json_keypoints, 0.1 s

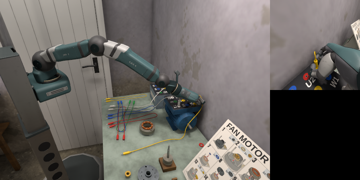R 606 -636 173, 72 -8 -69, -9 -100 2, 10, tips 18 29 107, 17 66 108, 7 43 74. Base. Camera -112 -967 657, 56 67 -49, 75 -66 -3
{"arm": {"points": [520.2, -626.7, 256.2, 607.5, -620.7, 172.6, 604.8, -650.9, 173.2], "thumb": [17.5, 29.3, 106.6], "index": [17.5, 65.8, 107.8], "middle": [6.6, 43.4, 73.7]}, "base": [0.0, 0.0, 0.000]}

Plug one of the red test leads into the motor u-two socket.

{"arm": {"points": [520.7, -626.7, 256.1, 607.9, -621.1, 172.5, 605.3, -650.3, 173.0], "thumb": [17.3, 29.0, 106.1], "index": [17.4, 63.8, 107.8], "middle": [6.6, 43.5, 73.8]}, "base": [-0.1, 0.0, 0.000]}
